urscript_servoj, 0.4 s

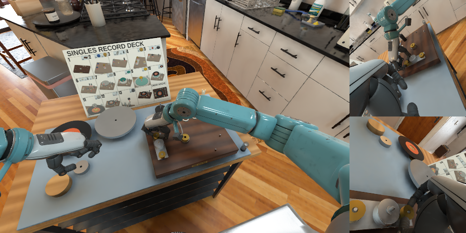R joints 53 31 -61 102 52 -62 4, 485 -60 60, 0 0 -100, 59 81 0, 11, tips 16 28 107, 18 65 108, 6 44 64. L joints 51 55 -45 131 75 -72 -2, 387 151 174, 1 0 -100, -42 91 0, 19, tips 17 -23 106, 17 -70 108, 6 -44 74. Torso joints 308. Base. Head -18 49. Camera 142 -24 561, 63 -20 -75, -30 -95 0
servoj([0.9310, 0.5488, -1.0670, 1.7751, 0.9094, -1.0800, 0.0736]) # right
rq_move(227) # right
set_thumb([0.016, 0.028, 0.107]) # right
set_index([0.018, 0.065, 0.108]) # right
set_middle([0.006, 0.044, 0.064]) # right
servoj([0.8929, 0.9609, -0.7817, 2.2854, 1.3093, -1.2607, -0.0394]) # left
rq_move(205) # left
set_thumb([0.017, -0.023, 0.106]) # left
set_index([0.017, -0.070, 0.108]) # left
set_middle([0.006, -0.044, 0.074]) # left
set_torso([0.308])
set_base([0.000, 0.000, 0.0000])
set_head([-0.3098, 0.8478])

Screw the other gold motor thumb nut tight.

servoj([1.0975, 0.4311, -1.1170, 1.3754, 1.5429, -1.2454, -0.9963]) # right
rq_move(207) # right
set_thumb([0.016, 0.023, 0.107]) # right
set_index([0.018, 0.069, 0.108]) # right
set_middle([0.006, 0.043, 0.064]) # right
servoj([0.8925, 0.9616, -0.7814, 2.2848, 1.3102, -1.2602, -0.0404]) # left
set_index([0.017, -0.071, 0.108]) # left
